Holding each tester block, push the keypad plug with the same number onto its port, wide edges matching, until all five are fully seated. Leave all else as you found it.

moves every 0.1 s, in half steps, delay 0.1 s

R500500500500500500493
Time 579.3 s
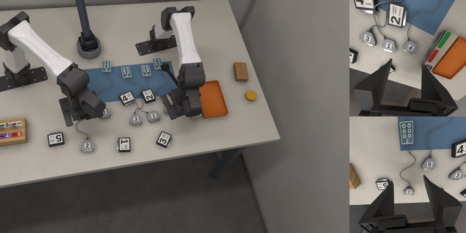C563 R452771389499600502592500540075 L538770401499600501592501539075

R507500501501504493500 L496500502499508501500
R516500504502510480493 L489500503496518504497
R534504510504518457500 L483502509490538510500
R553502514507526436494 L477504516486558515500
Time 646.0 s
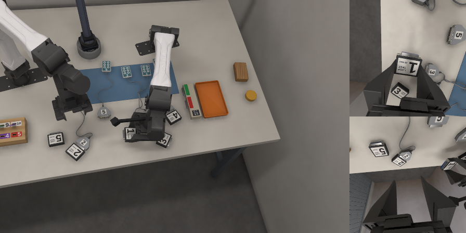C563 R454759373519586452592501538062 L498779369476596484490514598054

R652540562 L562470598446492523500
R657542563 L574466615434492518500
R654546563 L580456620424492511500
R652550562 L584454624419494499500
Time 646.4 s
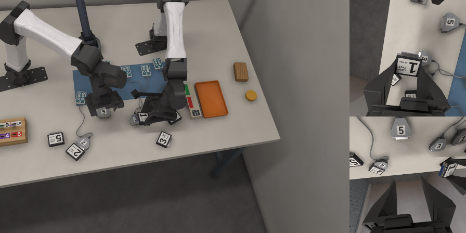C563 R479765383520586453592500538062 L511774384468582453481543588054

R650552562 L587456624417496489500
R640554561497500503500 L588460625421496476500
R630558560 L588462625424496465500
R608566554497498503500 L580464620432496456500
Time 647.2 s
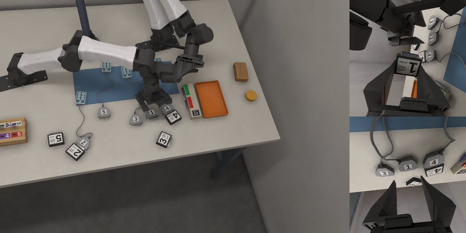C563 R520783399521585452592500539062 L539761422488530405502595530054

R510526507
hold
hold
R507504504501500496500
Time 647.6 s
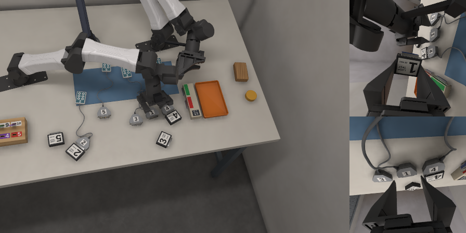C563 R521786400520585451592501539062 L540760425490528404505596527054

R507504501 L499496501496502496500
R501516499501500496500
R496520496501500496500
R496516496
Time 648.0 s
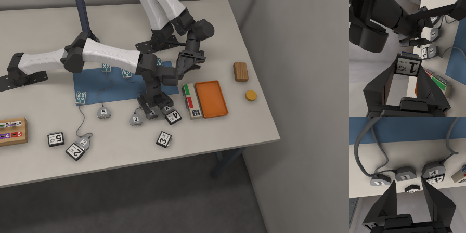C563 R521789399521585452592500539062 L541760425491527404505596527054

R500502494
hold
R500486494501500496460
R500486494503500497460
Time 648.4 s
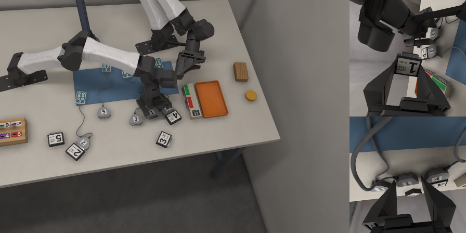C563 R521792399522585452592499539062 L541760425491527404505596527054

R500486494501500499460
R501486496500500497490
R501486496500500497490
R501486496500500497490
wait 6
R504468504500500494500
R503452511501500493500
R495432506504502490500
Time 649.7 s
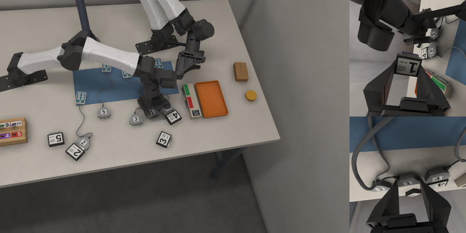C563 R521792399521585452592499539052 L541760425491527404505596527054

R489418500511506483500
R485414508523508464500
R478424512539510446500
R474440517553510431500
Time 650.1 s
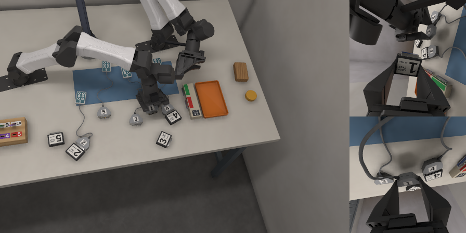C563 R519783400527586456592490537052 L541760425491527404505596527054

R471452520561506423500 L496498499
R470458524565500418500 L483498495494508500500
R469458528562492418500 L468500487490516505500
R470454529558484420500 L449498469482530508500
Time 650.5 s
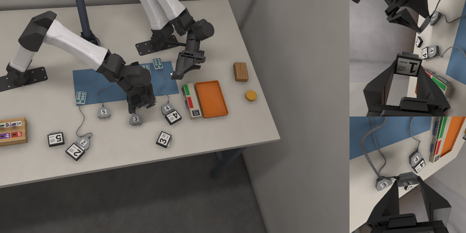C563 R516775403561577482579442522052 L540760424490526404506596526054

R470450529554476422500 L435496456476542508500
R469454528547468426500 L426488445471552508500
R466460528541462432500 L424484443468558505500
R466456531532454437500 L424488449472556507500
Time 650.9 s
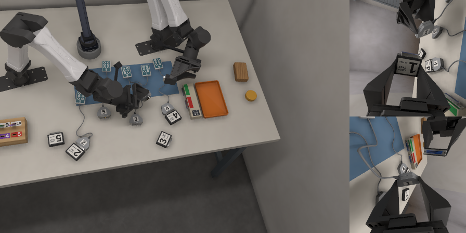C563 R512770408589544511544410504052 L531759417470514406506599513054

R464462530525450444500 L432490453476550505500
R467466527515450454500 L445492457483536503500
R474474519506458464500 L459496462492522503500
R489484509502470477500 L472500471
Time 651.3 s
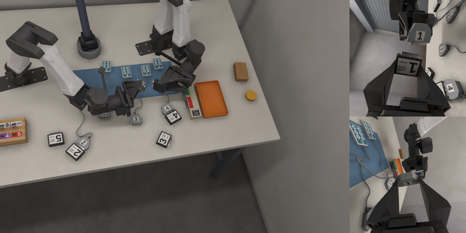C563 R507761413592506540508400497052 L520758409445499416504600497054

R504488498499482486500 L482502478
R511494494500490494500
R512498492
hold
